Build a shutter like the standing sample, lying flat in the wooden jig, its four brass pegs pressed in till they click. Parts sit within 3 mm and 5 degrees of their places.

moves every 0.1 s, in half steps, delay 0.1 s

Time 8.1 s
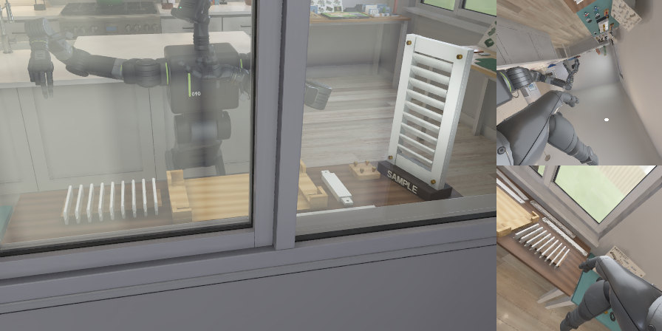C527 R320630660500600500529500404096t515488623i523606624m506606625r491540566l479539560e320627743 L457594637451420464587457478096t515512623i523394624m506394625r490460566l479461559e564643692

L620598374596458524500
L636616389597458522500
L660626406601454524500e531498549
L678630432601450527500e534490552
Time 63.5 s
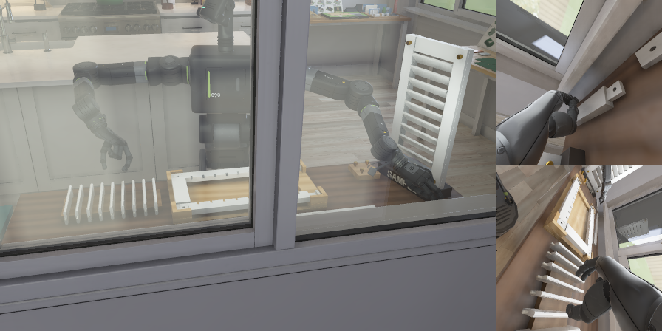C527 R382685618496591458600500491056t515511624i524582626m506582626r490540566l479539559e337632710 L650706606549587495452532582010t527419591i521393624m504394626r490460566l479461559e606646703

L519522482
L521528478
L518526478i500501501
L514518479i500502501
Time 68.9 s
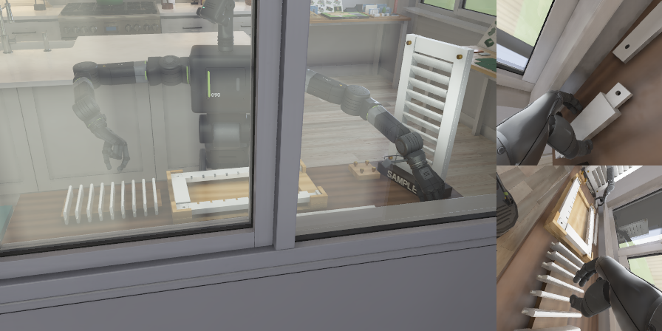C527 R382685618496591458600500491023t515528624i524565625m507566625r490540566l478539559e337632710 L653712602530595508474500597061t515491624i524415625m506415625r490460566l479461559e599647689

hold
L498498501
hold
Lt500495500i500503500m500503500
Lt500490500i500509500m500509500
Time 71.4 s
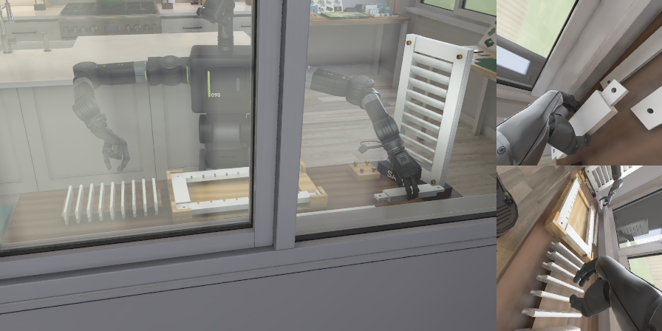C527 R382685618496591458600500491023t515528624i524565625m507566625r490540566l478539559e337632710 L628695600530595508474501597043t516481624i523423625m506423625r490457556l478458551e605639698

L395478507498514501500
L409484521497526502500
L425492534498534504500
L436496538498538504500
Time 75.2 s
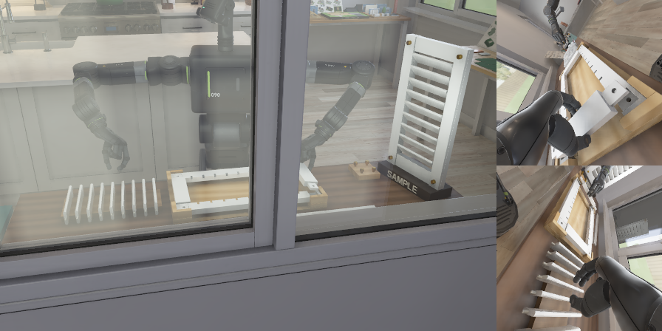C527 R382685619496591458600500491023t515528624i524565625m507566625r490540566l478539559e337632710 L547698643493594467596516523043t515481624i524423625m506423625r490457556l478458551e611632725

L501520502
L500516500
L502510496
L504506492497500500500
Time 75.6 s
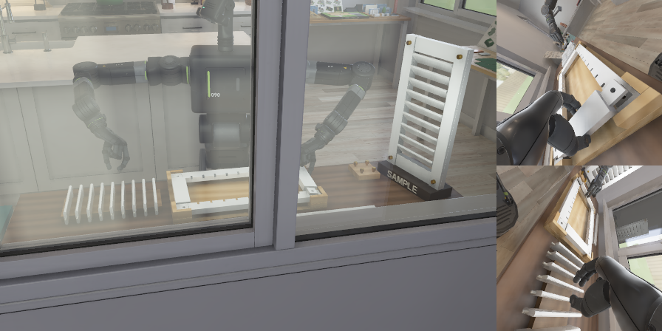C527 R382685618496591458600500491023t515528624i524565625m507566625r490540566l478539559e337632710 L547702643492594467596516522043t515481624i524423625m506423625r490457556l478458551e611633724

L503502495
L505502496
L508502501500500497500
L510502503501500494500
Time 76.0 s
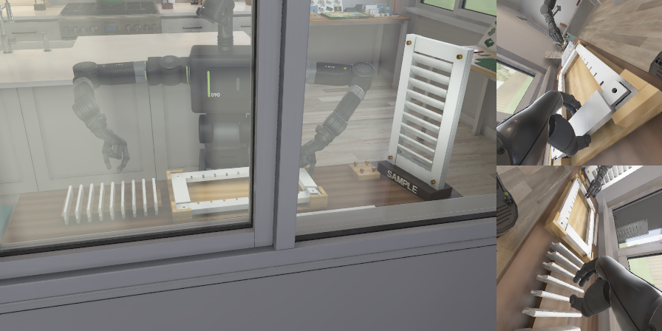C527 R382685619496591458600500491023t515528624i524565625m507566625r490540566l478539559e337632710 L548703643493594466596515522043t515481624i524423625m506423625r490457556l478458551e611633724

L507500502504500486500
L504500502507500479500
L504502502505498478500
L503506500503498482500
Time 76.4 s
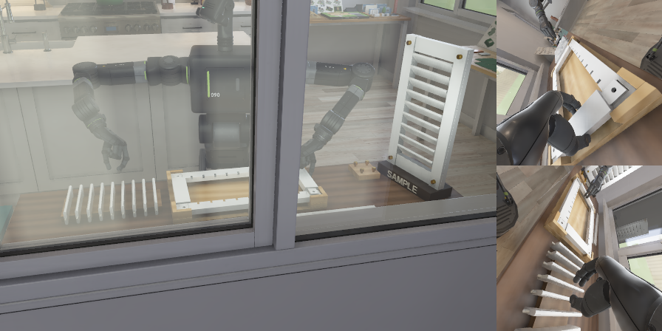C527 R382686618496591458600500491023t515528624i524565625m507566625r490540566l478539559e337632711 L549704643503595469597505522043t515480624i524422625m506422626r490457556l478458551e611634723

L501510502
L501512502500500500500
hold
hold
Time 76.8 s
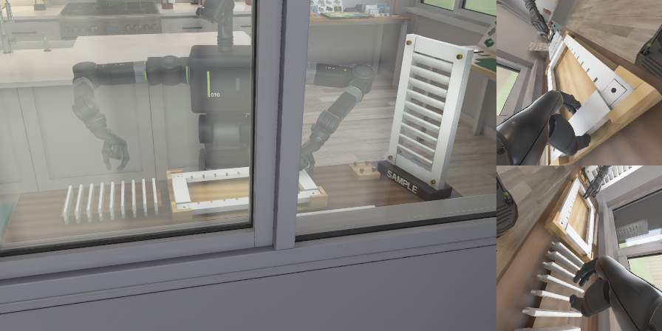C527 R382685618496591458600500491023t515528624i524565625m507566625r490540566l478539559e337632710 L548706643507595470597500523043t515481624i524423625m506422626r490457556l478458551e611635721

L503502500
hold
Lt502469490i498518496m500518495
L503500500t501489498i499506499m500506499
Lt500501500i500499500m500499500
L502498499t500501500
L502496499t500501500i500499500m500499500
L500484500t500502500i500498500m500498500
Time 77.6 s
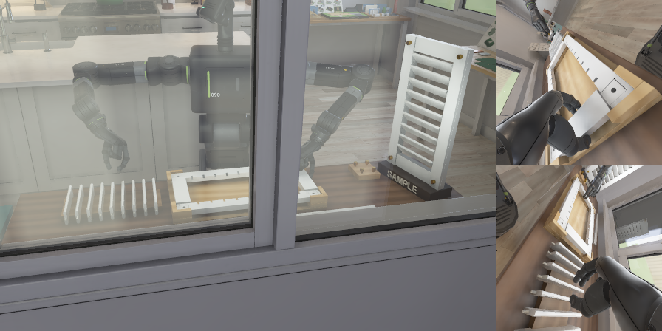C527 R382685619496591458600500491023t515528624i524565625m507566625r490540566l478539559e337632710 L548706643507595470597500523047t515483624i524420625m506420626r490457556l478458551e611635721

L500468500t500506500i500495500m500495500r500501501l500501501
L500452500t500510500i500491500m500491499r500501502l500500503
L500442500t500507500i500494500m500495499r500502506l500501504
L500448500t500503500i500499500m500500499r500501504l501503504
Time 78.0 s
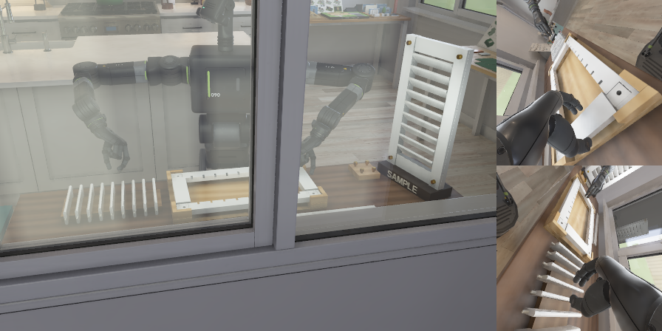C527 R382685618496591458600500491023t515528624i524565625m507566625r490540566l478539559e337632710 L548700643507595470597500523059t515489624i524415626m506415626r490458557l478459552e611633722

L500462500i500503500m500503500r500501506l501502505
L502482499r500501505
L502494499r500501503
Lr500500502l500500501
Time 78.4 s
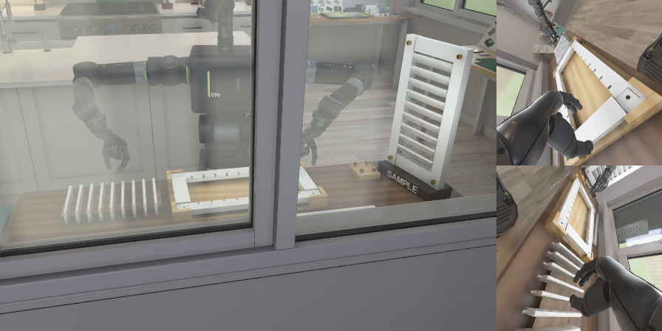C527 R382685619496591458600500491023t515528624i524565625m507566625r490540566l478539559e337632710 L548691643507595470597500523062t515492624i524414625m506415625r490460564l479461558e611632724

hold
B500499501
B497493511
B493482527
B489470545
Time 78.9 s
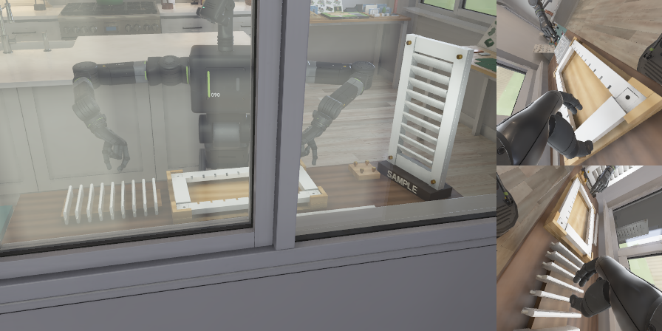C527 R383685618496591458600500492023t515528624i524565625m507566625r490540566l478539559e336632709 L549692644507595470597500524062t515492624i524415625m506415625r490460566l478461559e610632726

B487462556
B486460559
B487464553
B490472542
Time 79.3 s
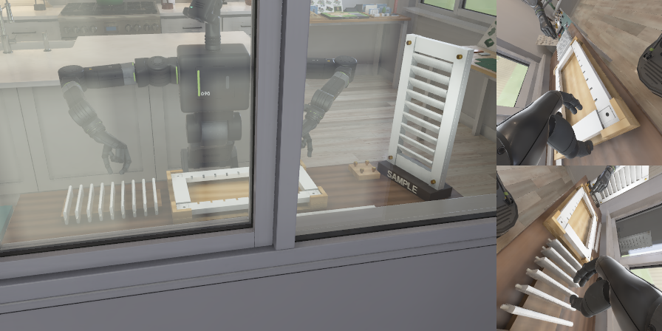C527 R386686609504591458600500509023t515528624i524566625m507566625r490540566l478539559e324632689 L545691664513595471592499540062t515492624i524415625m506415625r490460566l478461559e590632757

B494484525
hold
hold
hold
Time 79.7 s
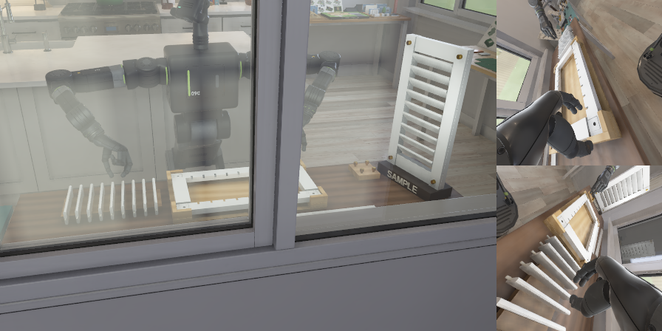C527 R388686605507591458599500516023t515528624i524566625m507566625r490540566l478539559e322632683 L543691670515595472589500546062t515492624i524415625m506415625r490460566l478461559e585632764

hold
hold
hold
hold
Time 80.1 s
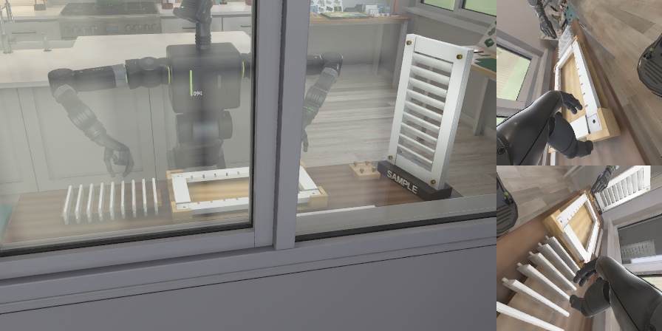C527 R389685605506591458599500515023t515528624i524566625m507566625r490540566l478539559e323632684 L544691670514595472589500546062t515492624i524415625m506415625r490460566l478461559e585632763

hold
hold
R515502503503498500500 L516498498t500496500i500504500m500504500
R531506506507498502500 L535494493497502500500t501489500i500505500m500505500r500500499
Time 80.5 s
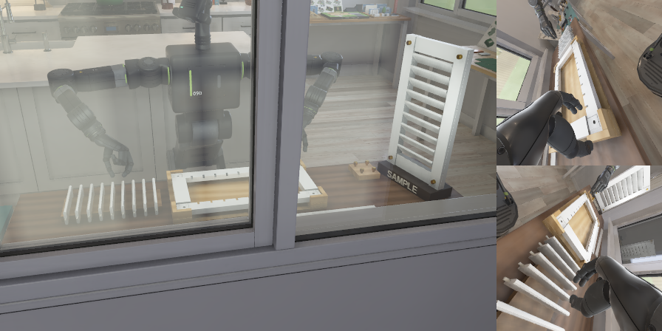C527 R389685605506591458599500515023t515528624i524566625m507566625r490540566l478539559e323632683 L544691670514595472589500546061t515492624i524415625m506415625r490460566l478461559e585631763

R553510512512496503500 L560492488496502498500t500498500i500501500m500502500r500501500
R572514514515494503500 L578490486495504497500t500493500i500504500m500504500r500501500
R585516517518494503500 L593488485495504497500t499502500i500501500m500500501r500500501
R588520517521494504500 L599488483493504498500m500499500
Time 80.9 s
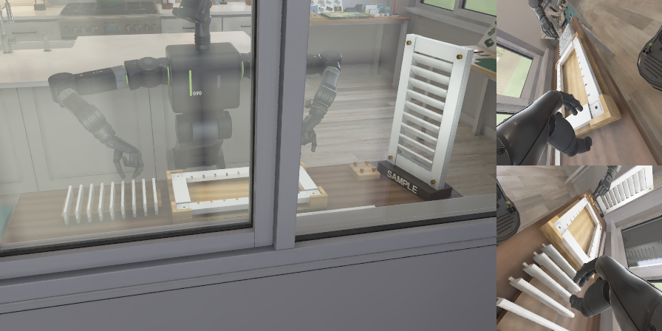C527 R401688608506594467598500519023t515528624i524566625m507566625r490540566l478539559e328636674 L558690667515594469590500544049t515484624i524420626m506420625r490460566l478461559e585631765

R578528517518494503500 L600488481493504498500i500499500
R561536513514496504500 L597488481495504497500t500502500
R532536508507498502500 L590486482495504497500
R511532504 L583486485495502497500
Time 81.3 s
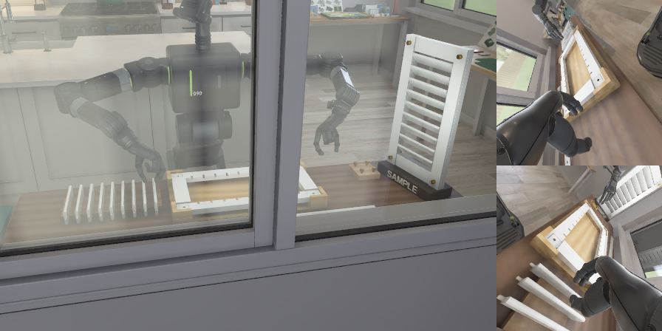C527 R415694611504598478597501522023t515528624i524566625m507566625r490540566l478539559e334640665 L577688663515592465591501541052t515487624i524420626m506419625r490460566l478461559e585631763

R500518503 L561490490495502497500
L539494494
L519496498
L504496499
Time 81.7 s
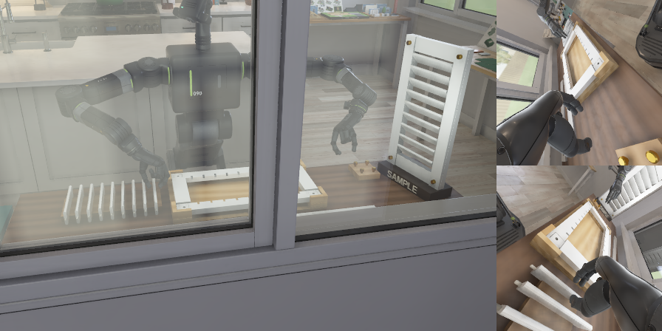C527 R417699612504598479597500523023t515528624i524566625m507566625r490540566l478539559e335642664 L591686661516591461592501539053t515487624i524419626m506419625r490460566l478461559e586633759

hold
hold
hold
hold
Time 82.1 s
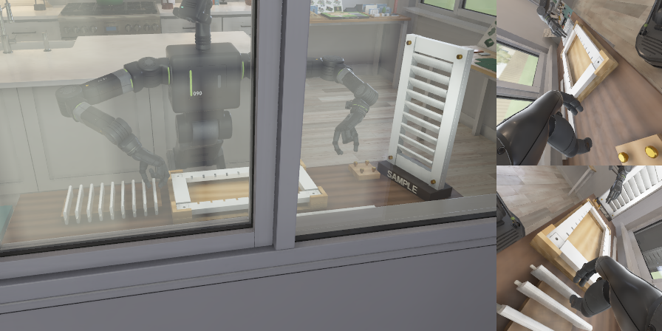C527 R417699612504598479597500523023t515528624i524566625m507566625r490540566l478539559e335642665 L591685660516591461592500540053t515487624i524419626m506419625r490460566l478461559e586633758

hold
L497498502
hold
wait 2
R499516498t500504500i500495500m500495500e503496495
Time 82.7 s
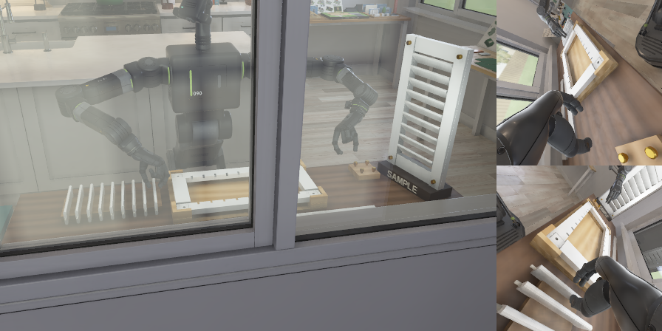C527 R417699612504598479597500523023t515528624i524566625m507566625r490540566l478539559e335642664 L591685661516591461592500540053t515487624i524419626m506419625r490460566l478461559e586633759

R499532498e505504496
R500532500i500494500m500495500
R498522501t500503500i500494500m500495500
R498512501i500494500m500495500
